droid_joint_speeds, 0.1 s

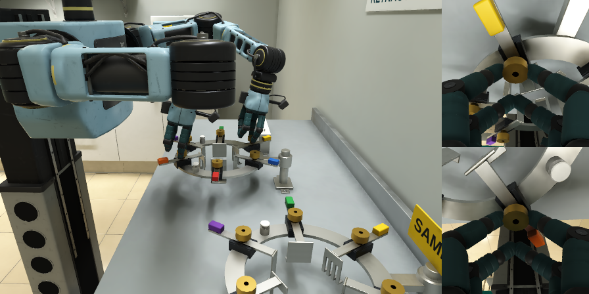R joints 92 16 -96 121 -78 81 15, 241 17 132, -24 1 -97, -4 -100 0, 18, tips 18 -17 130, 19 18 131, -19 4 126, -19 -5 126. L joints 103 35 -110 97 -68 82 -26, 433 123 132, -24 -3 -97, 12 -99 0, 18, tips 19 17 130, 19 -17 130, -19 -5 126, -19 4 126. Torso joints 704. Base. Camera 382 -721 452, -3 92 -39, 100 3 0

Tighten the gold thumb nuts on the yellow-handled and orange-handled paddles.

[0.08, 0.23, -0.08, 0.29, -0.31, -0.45, 1.95, 0.97, 0.000, 0.000, 0.000, 0.000, 0.000, 0.000, 0.000, 0.000, 0.000, 0.000, 0.000, 0.000, -0.02, -0.19, 0.04, 0.02, -0.39, 0.29, -1.97, 0.97, 0.000, 0.000, 0.000, 0.000, 0.000, 0.000, 0.000, 0.000, 0.000, 0.000, 0.000, 0.000, 0.000, 0.000, 0.000, 0.00]
